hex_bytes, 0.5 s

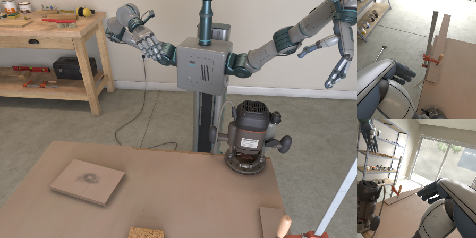R -80 401 959, 49 83 -25, 20 -39 -90, 93, tips 15 -10 122, 21 103 119, 4 105 123, -13 105 119, -28 101 98. L 384 333 677, -60 79 9, -46 -44 77, 93, tips 15 10 122, 21 -103 119, 4 -105 123, -13 -106 119, -28 -102 98. Camera 1564, -1 60 80, 100 2 0

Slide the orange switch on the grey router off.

75A75D96180080080000080080080080080080080080080080080080080080080074F74894B800800800000800800800800800800800800800800800800800800800
